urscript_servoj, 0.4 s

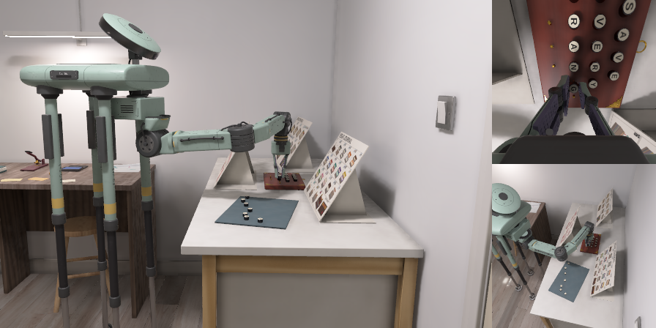R joints 6 95 -83 88 95 -97 -22, 669 344 61, -1 0 -100, 97 25 -1, 16. Torso joints 609. Base. Camera 1022 -1515 462, -26 95 -19, 96 27 1
servoj([0.1122, 1.6514, -1.4532, 1.5343, 1.6538, -1.6899, -0.3901])
rq_move(221)
set_torso([0.609])
set_base([0.000, 0.000, 0.0000])

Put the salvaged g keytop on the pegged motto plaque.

servoj([0.1194, 1.6276, -1.4697, 1.5522, 1.6242, -1.6693, -0.3833])
rq_move(189)
